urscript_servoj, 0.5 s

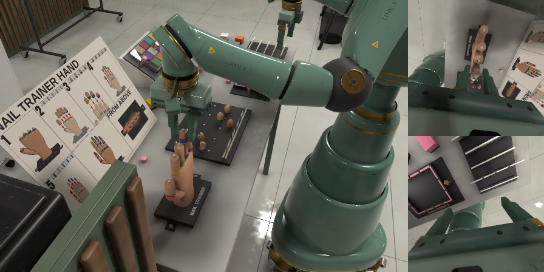R joints 6 -1 -9 100 48 -132 57, 365 -189 107, 0 0 -100, 0 -100 0, 110. L joints 7 46 17 86 91 -133 -46, 348 562 215, -1 0 -100, 99 17 -1, 28. Torso joints 498. Base. Camera 46 1017 693, 36 -65 -67, -87 -49 1
servoj([0.1048, -0.0148, -0.1533, 1.7495, 0.8412, -2.3057, 0.9976]) # right
rq_move(0) # right
servoj([0.1274, 0.8001, 0.2881, 1.5043, 1.5967, -2.3129, -0.8068]) # left
rq_move(191) # left
set_torso([0.498])
set_base([0.000, 0.000, 0.0000])

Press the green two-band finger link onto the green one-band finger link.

servoj([0.1270, 0.8200, 0.2830, 1.5186, 1.6338, -2.3326, -0.7764]) # left
